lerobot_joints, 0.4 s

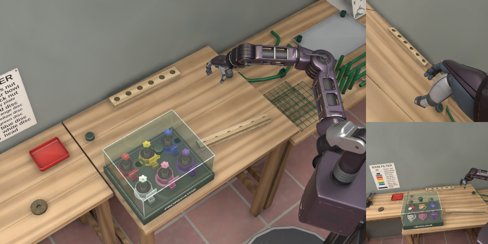R joints 125 71 -121 92 -103 62 -130, 538 -413 145, 5 8 -100, 90 -43 1, 50, tips 13 8 105, 20 71 106, 6 70 105, -8 34 55, -18 33 50. Torso joints 516. Base. Camera 302 826 1511, 17 -58 -80, -95 -32 3
{"j1.pos": 125.3, "j2.pos": 71.1, "j3.pos": -121.3, "j4.pos": 91.5, "j5.pos": -103.4, "j6.pos": 62.2, "j7.pos": -129.6, "grip.pos": 62, "thumb_x.pos": 12.5, "thumb_y.pos": 7.6, "thumb_z.pos": 104.6, "index_x.pos": 19.8, "index_y.pos": 70.5, "index_z.pos": 105.7, "middle_x.pos": 5.6, "middle_y.pos": 70.5, "middle_z.pos": 105.2, "ring_x.pos": -8.3, "ring_y.pos": 33.8, "ring_z.pos": 55.3, "little_x.pos": -17.6, "little_y.pos": 33.2, "little_z.pos": 49.5, "t1.pos": 515.6, "forward.pos": 0.0, "left.pos": 0.0, "turn_left.pos": 0.0}

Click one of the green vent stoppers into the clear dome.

{"j1.pos": 119.8, "j2.pos": 77.6, "j3.pos": -119.7, "j4.pos": 74.3, "j5.pos": -98.1, "j6.pos": 55.8, "j7.pos": -146.1, "grip.pos": 62, "thumb_x.pos": 12.2, "thumb_y.pos": 7.8, "thumb_z.pos": 104.5, "index_x.pos": 19.8, "index_y.pos": 70.5, "index_z.pos": 105.7, "middle_x.pos": 5.6, "middle_y.pos": 70.5, "middle_z.pos": 105.2, "ring_x.pos": -8.4, "ring_y.pos": 33.0, "ring_z.pos": 54.6, "little_x.pos": -17.3, "little_y.pos": 33.2, "little_z.pos": 49.7, "t1.pos": 515.6, "forward.pos": 0.0, "left.pos": 0.1, "turn_left.pos": 0.0}
